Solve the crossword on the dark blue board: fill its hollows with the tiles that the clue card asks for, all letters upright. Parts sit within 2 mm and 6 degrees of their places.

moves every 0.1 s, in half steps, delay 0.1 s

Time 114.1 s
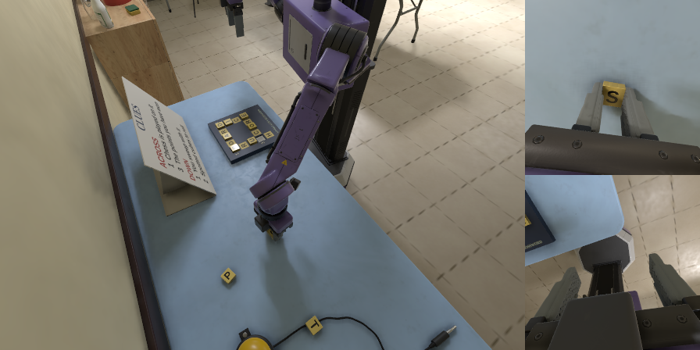C553 R471610504500600500466500594094e480563588 L500667323500600500563500422027e541573386

L500448500
L500442500
L500458500
L500478500
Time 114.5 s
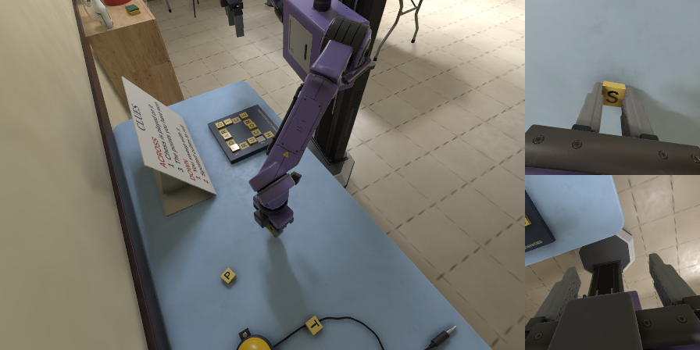C553 R471610504500600500466500594094e480563588 L500659323500600500563500422027e542569388

hold
hold
hold
L497476503500522500500
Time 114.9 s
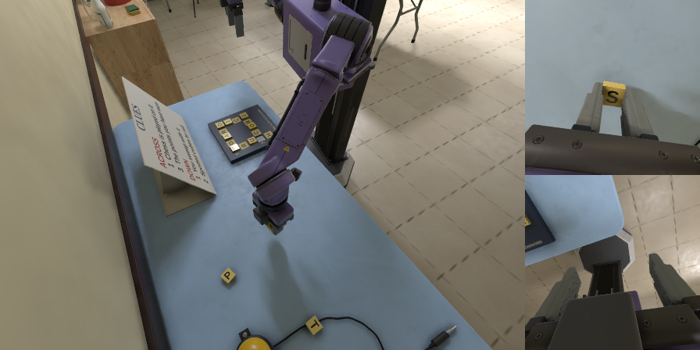C553 R471610504500600500466500594094e480563588 L500657323500600500563500422027e542569388

L493452510500548500500
L480428529500580500500
L465426553500598500500
L445450577500612500500
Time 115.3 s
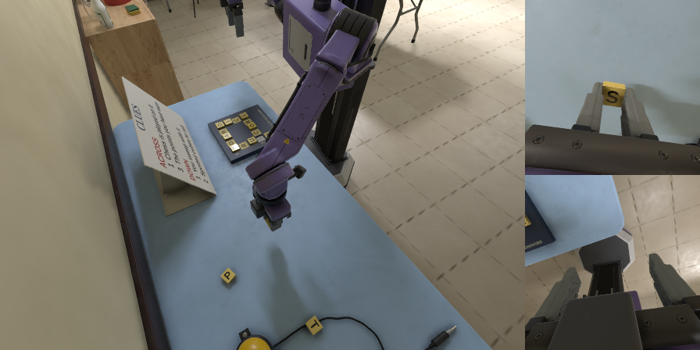C553 R471610504500600500466500594094e480563588 L499651325500600500543500410027e545566389

L433480594500618500500
L430508604502622499500
L433518609502622499500
L442518616500622500500
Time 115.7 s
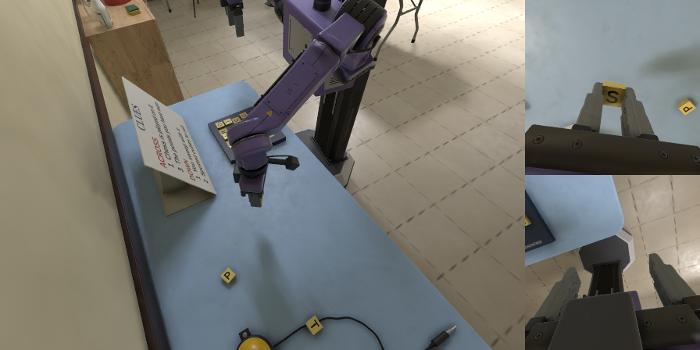C553 R471610504500600500466500594094e480563587 L489645340500600500476500403027e548562392

L449512621501620502500e517498499
L462504626501620502500e524498496
L474500628503620501500e527502492
L489502628502622499500e531500491
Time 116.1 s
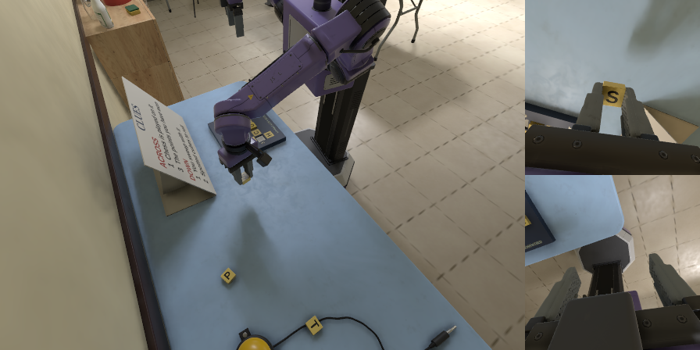C553 R471610505500600500466500594094e480563587 L479648360500600500417500444027e550561392

L503506628502622499500e531504486
L518514628502620499500e536510482
L530520625502620499500e538516477
L543528621502620499500e538524472
